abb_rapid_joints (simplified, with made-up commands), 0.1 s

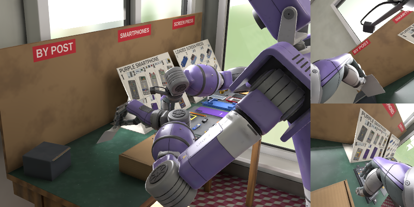R joints 89 27 -71 101 31 -115 108, 538 -126 116, 0 -1 -100, 64 -77 1, 34, tips 15 22 125, 21 71 125, 4 71 125, -13 72 121. L joints 63 35 -62 119 -36 -74 78, 578 95 182, 77 6 -64, -64 -6 -77, 0, tips 14 -42 124, 20 -51 125, 5 -55 125, -12 -47 121. Torso joints 418. Base. Camera -130 1001 662, 51 -79 -34, -84 -54 2
T_ROB_R: MoveAbsJ [89.3,27.0,-71.1,101.4,30.8,-114.9,107.7], v10, fine, tool0;
T_ROB_R: g_MoveTo 34.0;
T_ROB_R: Set_thumb [14.9,22.4,124.6];
T_ROB_R: Set_index [20.7,71.5,125.1];
T_ROB_R: Set_middle [3.8,71.4,125.2];
T_ROB_R: Set_ring [-12.8,71.9,121.2];
T_ROB_L: MoveAbsJ [62.7,34.9,-62.3,118.8,-35.6,-74.4,77.6], v10, fine, tool0;
T_ROB_L: g_MoveTo 0.0;
T_ROB_L: Set_thumb [13.6,-41.5,123.7];
T_ROB_L: Set_index [20.0,-50.7,125.2];
T_ROB_L: Set_middle [4.6,-55.2,125.2];
T_ROB_L: Set_ring [-12.0,-47.5,121.1];
Set_torso [418.4];
Set_base [0.0,0.0,0.0];

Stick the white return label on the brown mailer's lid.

T_ROB_R: MoveAbsJ [89.3,27.1,-71.1,101.5,30.8,-114.9,107.7], v10, fine, tool0;
T_ROB_R: g_MoveTo 33.8;
T_ROB_R: Set_thumb [14.8,22.3,124.7];
T_ROB_R: Set_index [20.6,71.1,125.3];
T_ROB_R: Set_middle [3.9,71.5,125.1];
T_ROB_R: Set_ring [-12.8,71.9,121.3];
T_ROB_L: MoveAbsJ [61.6,32.4,-65.9,122.9,-38.6,-78.8,75.8], v300, fine, tool0;
T_ROB_L: Set_thumb [17.1,-52.6,120.2];
T_ROB_L: Set_index [20.3,-39.7,121.0];
T_ROB_L: Set_middle [4.7,-50.8,123.4];
T_ROB_L: Set_ring [-12.0,-47.6,121.2];
Set_base [0.1,0.2,0.0];
